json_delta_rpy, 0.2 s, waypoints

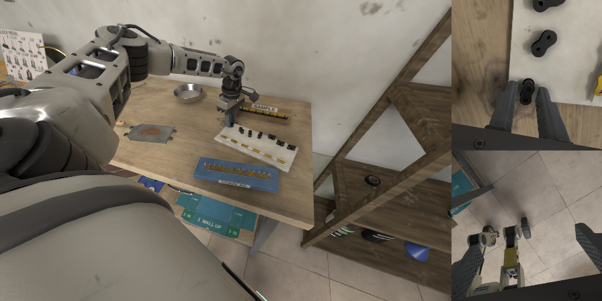R 373 -279 235, 0 0 -100, 0 -100 0, 110. L 522 360 25, 0 0 -100, -100 1 0, 23. Base. Head 39 48. Camera 102 49 427, 53 42 -74, 62 -78 0

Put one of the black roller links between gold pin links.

{"right": {"position": {"x": -0.1, "y": -0.1, "z": 0.0}}, "left": {"position": {"x": -0.2, "y": 0.0, "z": -1.7}}, "base": {"forward": -0.2, "left": 0.0, "turn_left": 0.0}}
